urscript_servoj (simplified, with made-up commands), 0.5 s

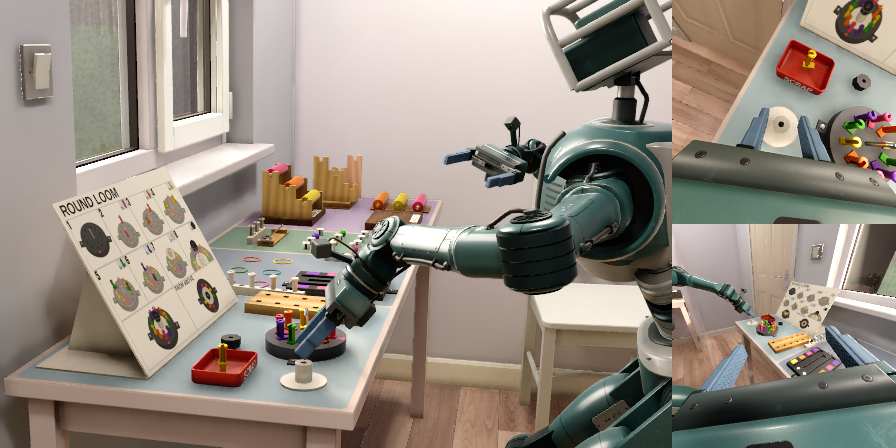R joints -20 42 46 136 -57 64 -57, 327 -253 989, 51 86 -7, 83 -47 28, 110. L joints 77 82 -90 127 -138 68 77, 457 380 802, 60 21 -77, 34 -94 1, 41. Torso joints 250. Base. Camera 20 1576 1259, 30 -93 -21, -95 -32 2
right: servoj([-0.3506, 0.7373, 0.8079, 2.3749, -0.9862, 1.1219, -0.9926])
right: rq_move(0)
left: servoj([1.3457, 1.4337, -1.5657, 2.2180, -2.4061, 1.1782, 1.3389])
left: rq_move(160)
set_torso([0.250])
set_base([0.000, 0.000, 0.0000])

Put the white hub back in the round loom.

left: servoj([1.2727, 1.4109, -1.6010, 2.1874, -2.5044, 1.1215, 1.4028])
